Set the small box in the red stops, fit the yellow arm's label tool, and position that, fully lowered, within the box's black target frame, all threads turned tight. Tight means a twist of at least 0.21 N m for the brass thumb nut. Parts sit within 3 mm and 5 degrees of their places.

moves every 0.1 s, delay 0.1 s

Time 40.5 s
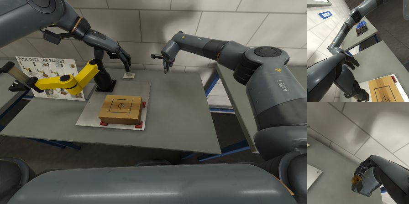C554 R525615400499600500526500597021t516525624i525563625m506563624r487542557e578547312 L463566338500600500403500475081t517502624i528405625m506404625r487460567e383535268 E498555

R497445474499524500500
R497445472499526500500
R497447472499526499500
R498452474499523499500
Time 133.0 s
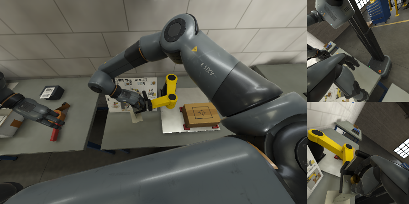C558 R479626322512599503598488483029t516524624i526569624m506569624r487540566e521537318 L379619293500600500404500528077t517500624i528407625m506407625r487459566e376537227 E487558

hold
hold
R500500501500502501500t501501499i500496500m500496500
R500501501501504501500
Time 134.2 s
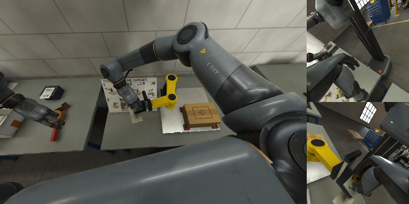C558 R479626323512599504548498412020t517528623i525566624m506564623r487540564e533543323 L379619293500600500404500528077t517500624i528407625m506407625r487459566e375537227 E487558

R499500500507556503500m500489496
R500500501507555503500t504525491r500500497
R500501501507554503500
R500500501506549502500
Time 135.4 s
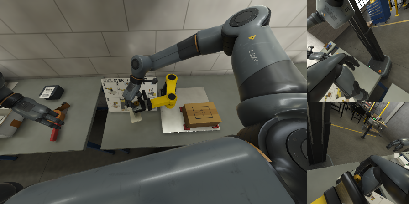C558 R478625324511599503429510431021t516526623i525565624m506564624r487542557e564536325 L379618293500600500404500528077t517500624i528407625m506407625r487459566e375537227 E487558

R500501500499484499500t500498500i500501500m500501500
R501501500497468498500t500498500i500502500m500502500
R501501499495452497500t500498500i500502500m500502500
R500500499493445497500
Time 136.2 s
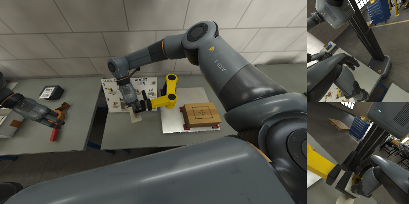C558 R479626323511599503538499408029t516522624i525568624m506568623r487541558e538543324 L379619293500600500404500528077t517500624i528407625m506407625r487459566e376538227 E487558

R501500499494444497500t500501500
R501499499494445497500
R501499500495450497500
R501499500497469498500
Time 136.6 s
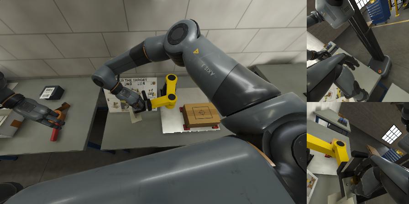C558 R479626323512599503593490464030t516522624i525568624m506568624r487540562e524540319 L379619293500600500404500528077t517500624i528407625m506407625r487459566e376537227 E487558

hold
R501500500
hold
hold
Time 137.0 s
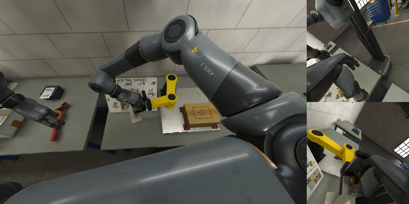C558 R479626323512599503598489482029t516522624i525568624m506568624r487540562e521538318 L379619293500600500404500528077t517500624i528407625m506407625r487459566e375537227 E487558

hold
R498500500500502500500i500496500m500497501r500500505
R497500501501504500500
R498501501501508501500i500496500m500496500
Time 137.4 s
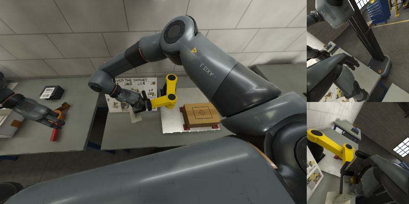C558 R479626323512599503597489480027t516523624i525567624m506567624r487540565e521538318 L379619293500600500404500528077t517500624i528407625m506407625r487459566e375537227 E487558

R499501501502515501500i500501500m500495500
R499501501504531502500m500495500e510507505
R499500500506547502500t501501500i500499500m500501500
R500500501506554502500t501508499i500495499m500497498r500500499
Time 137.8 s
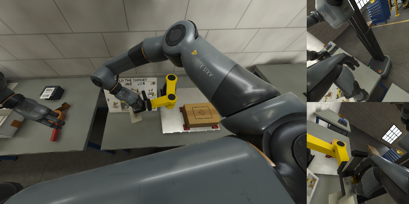C558 R478627323512599504585492448026t516523624i525567625m506564625r487540567e523541319 L379619293500600500404500528077t517500624i528407625m506407625r487459566e375538227 E487558

R501500501506556503500t502517496i499490498m500493497r500500497
R501500501507556503500t502525492i499486496m500489495
R501500501507557503500t503525492i499486496r500500497e546496510
R501500500506557503500t504526491i499485495m500489495r500500497
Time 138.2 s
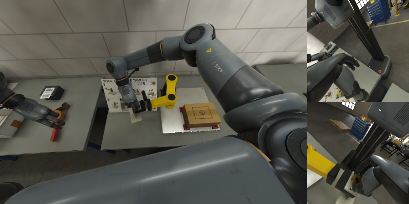C558 R478627323512599504520502402019t515527623i525565625m506561623r487540564e536544324 L379619293500600500404500528077t517500624i528407625m506407625r487459566e375537227 E487558

R501500500506556503500m500489496r500500497
R501500501507555503500t506526491r500500497
R502500501506550503500i499487496r500500497
R502499500504531502500
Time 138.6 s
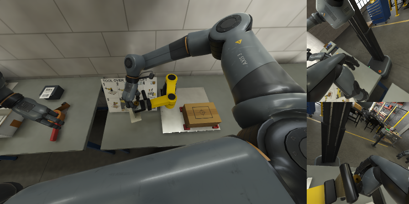C558 R478626324512599504442510419019t514527623i525564624m506561623r487540560e557539326 L379618293500600500404500528077t517500624i528407625m506407625r487459566e375537227 E487558

R502499500502512501500t507527491r500501498
hold
hold
R501500500500499500500t505521494i499490497m500493497r500501499
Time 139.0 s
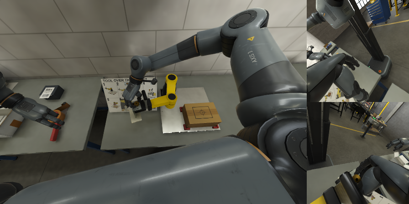C558 R478626324512599503428511432019t515527623i525564624m506560623r487541558e564537325 L379618293500600500404500528077t517500624i528407625m506407625r487459566e376537227 E487558

R501500500500497500500t501507498i500497499m500498499r500500499
R501500500500492499500t499500500i500501500m500501500r500499501
R501500500499484499500t499499500i500501500m500501500r500499501
R501500500497468498500t499498500i500501500m500502500
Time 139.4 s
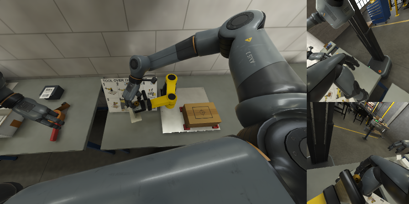C558 R478625324512599503434510426022t515525624i525566624m506562624r487541558e562537325 L379618293500600500404500528077t517500624i528407625m506407625r487459566e375537227 E487558

R501501500495452497500t500498500i500501500m500502500e459509502
R500501500494445497500t500496500i500502500m500504500
R500500500493444497500t500497500
R500500499493444497500i500500499m500503500
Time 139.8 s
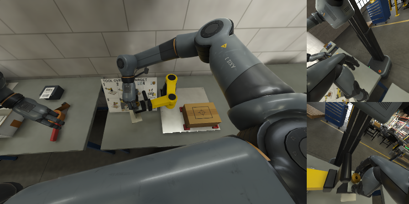C558 R478626324512599503497504400029t515522624i526570625m506566624r487541558e547542326 L379618293500600500404500528077t517500624i528407625m506407625r487459566e376537227 E487558

R500499499494444497500m500501500
R500499500494444498500i500498499m500499500
R500499500494445498500
R500499500495446497500
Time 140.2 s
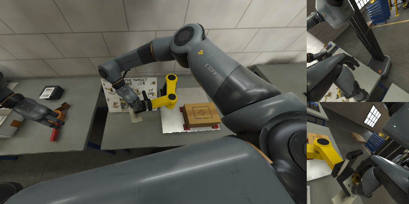C558 R478626323511599503572494431031t515521623i526570624m506567624r487541558e529543322 L379618293500600500404500528077t517500624i528407625m506407625r487459566e375537227 E487558

R500500500495451497500i500498500e479483489
R500500501497469498500i500497500
Ri500498500m500499499
hold
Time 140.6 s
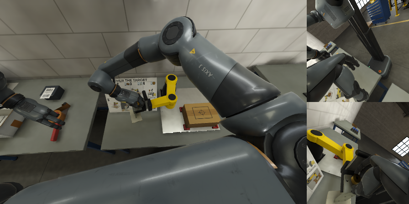C558 R478626324513599503597488481030t515521623i526569624m506567624r487541558e520539318 L379619293500600500404500528077t517500624i528407625m506407625r487459566e376538227 E487558

hold
R501500500500502501500t502504500i500501500m500501501r500500509
R501500500501504501500t502506500m500502501
R501500500501508500500t502506500i500502501
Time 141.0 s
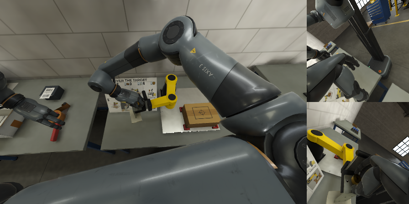C558 R479626323512599503597489479029t516523624i526569624m506567624r487540563e520538318 L379619293500600500404500528077t517500624i528407625m506407625r487459566e375538227 E487558

R501500500502515500500t501505500
R501501500504531502500t500501500
R501501500505547503500t501507498i500496499m500496499r500500499
R501500500506555503500t502516496i499492498m500492498r500500497
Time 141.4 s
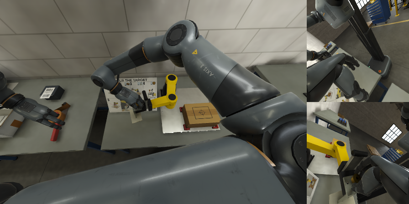C558 R479627324512599504585492447026t517527624i526571625m506568624r487541567e523541319 L379619293500600500404500528077t517500624i528407625m506407625r487459566e376538227 E487558

R501500501506556502500t503525491i499487496m500487495
R502500500506556502500t504525491i499488497r500500497e540500511
R501500499507557503500i499487497m500489496r500500497
R501500499507557503500t507524491i499488497r500500497
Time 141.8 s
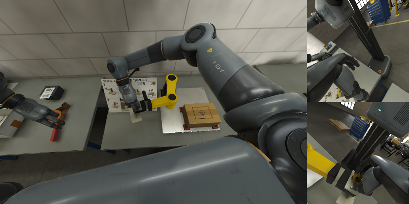C558 R478627324512599504519502402018t513530623i525567624m506564623r487541563e537544324 L379619293500600500404500528077t517500624i528407625m506407625r487459566e376537227 E487558

R501500500506556503500m500492497r500500497
R501499500506555503500t509524491i499487496r500500497
R501499499506551503500t510525491i499484495m500494498
R500498499504532503500t508521492m500496499r500501497
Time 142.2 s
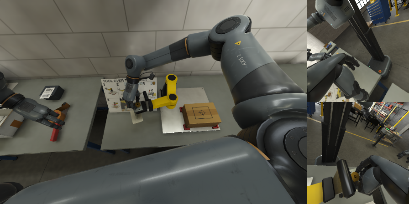C558 R478627324513599504442511419011t514535621i525569624m506555620r487541560e557540326 L379619293500600500404500528077t517500624i528407625m506407625r487459566e375537227 E487558

R501498497t505518493i499486496
R500499498500502501500t500508497m500496499
Ri499493498r500501499
Rt498488506i500503502m500503504r500499510
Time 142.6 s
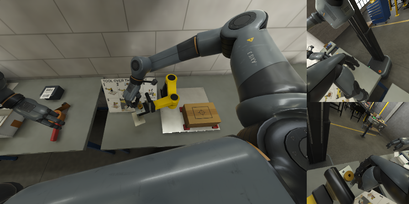C558 R478626324512599503427511432000t518549617i525559622m506553620r487542557e564537325 L379619293500600500404500528077t517500624i528407625m506407625r487459566e375538227 E487558

Rt498490506i500502502m500503504
Rt499492505i500501502m500501503r500499508
Rt500499502i500498501m500497501
Rt500497501i500499501m500503501
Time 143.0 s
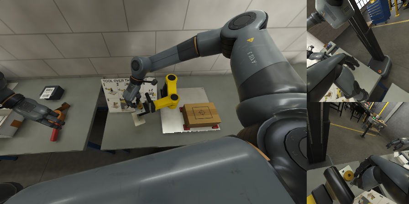C558 R478626324512599503427511432001t517540623i525561625m506555624r487540567e564538325 L379619293500600500404500528077t517500624i528407625m506407625r487459566e375538227 E487558

R500497500t500489500i500505500m500511500
R500493501t500484500i501510500m500515500
R500488500500499500500
R501485499500497499500m500506500
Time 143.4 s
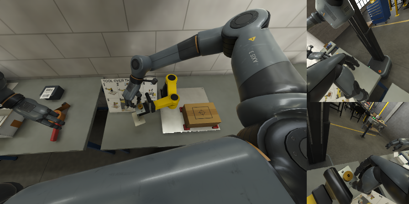C558 R478625324512599503427511432021t517528624i525566625m506566625r487540567e564537325 L379619293500600500404500528077t517500624i528407625m506407625r487459566e375537227 E487558

R501488499499492499500
R501494499498485499500
R502498498497479499500
R502499499497476499500
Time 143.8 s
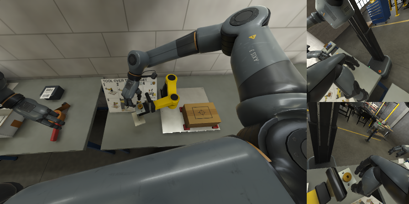C558 R479620323512599504440510421029t517524624i526569625m506570625r487540567e563536325 L379619293500600500404500528077t517500624i528407625m506407625r487459566e375538227 E487558

R502500498497476499500e480504502
R503501498497476499500
R503500498498475498500
R503500497498475498500
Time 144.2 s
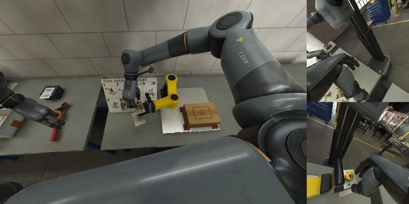C558 R480621323511599503472506404029t517524624i526569625m506570625r487540567e555538326 L379619293500600500404500528077t517500624i528407625m506407625r487459566e375537227 E487558

R502500498497476499500
R502500498497476499500
R503500498498476498500
R503500497498475498500
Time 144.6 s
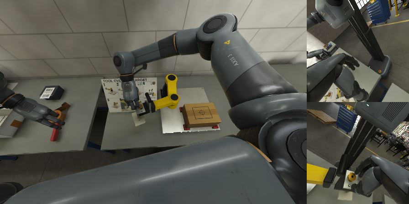C558 R481620322511599504509503400029t517524624i526569625m506570625r487540567e547539325 L379619293500600500404500528077t517500624i528407625m506407625r487459566e375537227 E487558

R502500497497475499500
R502500498497476499500
R502500498498476499500
R503500498498476498500
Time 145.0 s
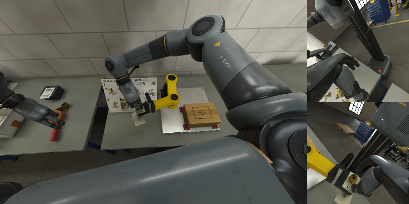C558 R482621321511599504544499410029t517524624i526569625m506570625r487540567e540540325 L379619293500600500404500528077t517500624i528407625m506407625r487459566e375537227 E487558

R503500498497475498500
R502500498497475499500
R502500497498476499500
R502500497498476499500e488491495
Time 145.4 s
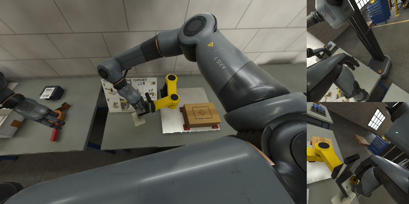C558 R483621320511599504574495432029t517524624i526569625m506570625r487540567e534539323 L379619293500600500404500528077t517500624i528407625m506407625r487459566e375538227 E487558

R502499498498480499500
R502500498498485499500
R502500500499491499500
R501500500
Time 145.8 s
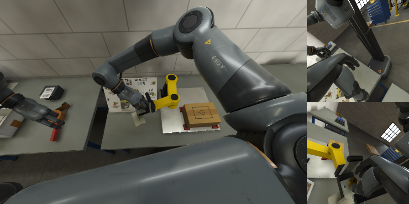C558 R484620319511599504589492455029t517524624i526569625m506570625r487540567e530535321 L379619293500600500404500528077t517500624i528407625m506407625r487459566e376537227 E487558

hold
hold
R500502500t500498500i500502500m500501500
R501504499
R501506499500501500500t500499500m500501500
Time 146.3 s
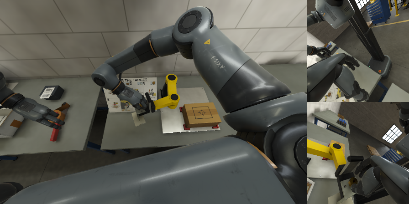C558 R484621319512599504589491456030t517524624i526570625m506570625r487540567e529535321 L379619293500600500404500528077t517500624i528407625m506407625r487459566e375537227 E487558

R501508500
R501509500
R500508500
R500506500
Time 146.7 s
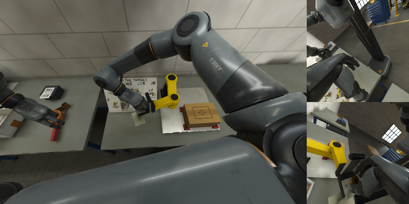C558 R484624319512599504589491455032t517522624i526571625m506571625r487540567e529537321 L379619293500600500404500528077t517500624i528407625m506407625r487459566e375537227 E487558

R500505500
hold
R501501500
hold
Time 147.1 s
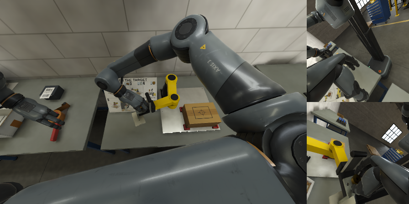C558 R484626319512599504589491455032t517522624i526571625m506571625r487540567e528539321 L379619293500600500404500528077t517500624i528407625m506407625r487459566e376537227 E487558

hold
hold
Rt500505500i499494500m500495500
hold
R499500500t500505500i499493500m500495500
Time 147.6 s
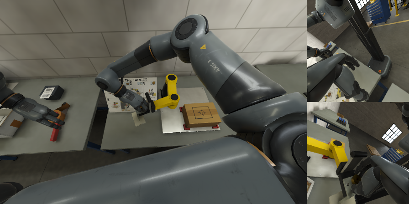C558 R484626319512599504589491455030t517523624i526570625m506570625r487540567e528539321 L379619293500600500404500528077t517500624i528407625m506407625r487459566e375537227 E487558

Rt500499500i499493500m500495500
Rt500499500i500498499m500495500
R500500500t500501500i500496499m500499500
Rt501513497i499492497m500497498r500500499
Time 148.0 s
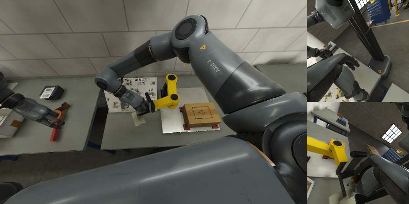C558 R484626319512599504589491455024t517524624i525565626m506564625r487540567e528539321 L378618293500600500404500528077t517500624i528407625m506407625r487459566e375537227 E487558

Rt502522494i499487497m500493497r500500497
Rt502521494m500493497
Ri499487496m500493497r500500497
Rr500500497
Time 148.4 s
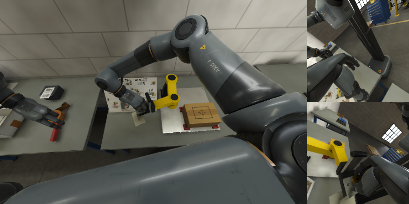C558 R484626319512599504589491455020t516527623i525565626m506563624r487540564e528539321 L379619293500600500404500528077t517500624i528407625m506407625r487459566e376537227 E487558

Rr500500497
Rr500500497
hold
R500499500501502501500r500501497
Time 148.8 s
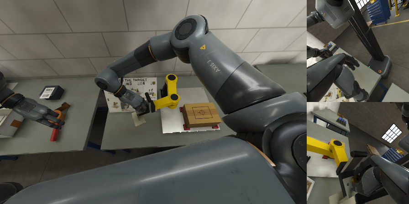C558 R484626319512599504589492455020t516527623i525565625m506563624r487540560e528539321 L379619293500600500404500528077t517500624i528407625m506407625r487459566e375537227 E487558

R500499500501504501500
R500500500501508500500
R500500500501511500500r500501498
R500499500501513501500
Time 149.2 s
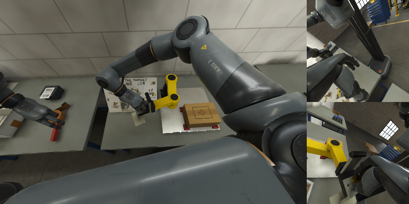C558 R484626319512599505585493447020t515527623i525564625m506563624r487541558e529539322 L379618293500600500404500528077t517500624i528407625m506407625r487459566e375537227 E487558

R500499499501514501500t505521494i499487496m500492497r500501499
R500500499502514501500t506523492i499486495m500491496
R500500499502514501500t508526491i499485495m500489495
R500499499501512501500t509527490i499485495
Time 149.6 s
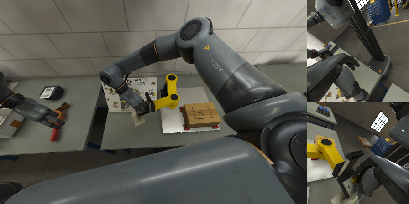C558 R484626319511599505573495431019t512527623i525564625m506563624r486543557e532540322 L379619293500600500404500528077t517500624i528407625m506407625r487459566e375537227 E487558

R500499500501509501500
R500499500501506500500
R500499499501505500500
R500500499500499500500t511527491
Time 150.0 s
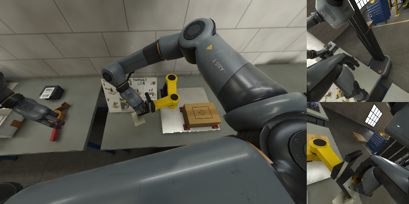C558 R484626319511599505565496424019t512528623i525564625m506563624r486543557e535541323 L379619293500600500404500528077t517500624i528407625m506407625r487459566e375537227 E487558

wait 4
Rt509521494i499488497m500492497
Rt503507499i500496499m500497499
Rt500499500i500501500m500501500
Rt500499500
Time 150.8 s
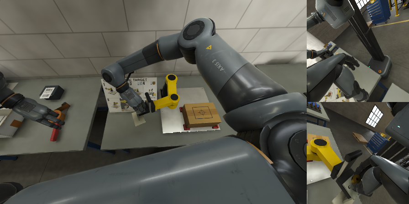C558 R484626319511599505566496425021t513526623i525564625m506563624r486543557e534541323 L379619293500600500404500528077t517500624i528407625m506407625r487459566e375537227 E487558

Rt500499500i500502500m500502500
Rt501498500i500502500m500503500
Rt501495500i501506500m500506500r500499502
Rt503493500i501508500m500508501r500499505
Rt503495500r500499505
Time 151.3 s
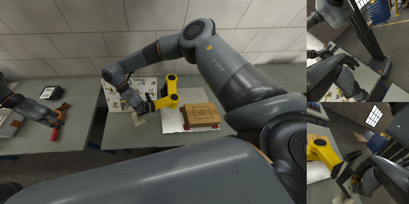C558 R484626319511599505566496425028t513523623i525568625m506567624r486542557e534541323 L379619293500600500404500528077t517500624i528407625m506407625r487459566e375537227 E487558

Rt502498500m500504500r500499506
Rt501500500m500502500r500499505
Rt501501500r500499504
R500498500
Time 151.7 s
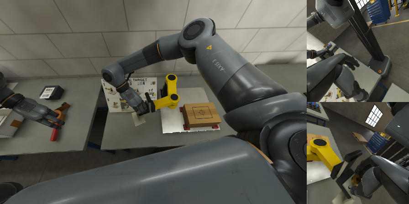C558 R484626319511599505566496425039t516518623i526574625m506574624r487541564e534541323 L379619293500600500404500528077t517500624i528407625m506407625r487459566e375537227 E487558

R499491500r500500501
R498481499
R496466498500501500500
R495455497500502500500
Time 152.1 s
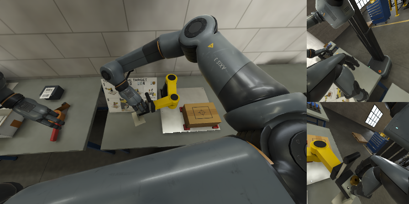C558 R484622319511599505566496425038t517519623i526574625m506574625r487540566e535539323 L379619293500600500404500528077t517500624i528407625m506407625r487459566e375537227 E487558

R497457499500506500500
R500466499500512500500
R504480501501520499500
R506491503501525499500
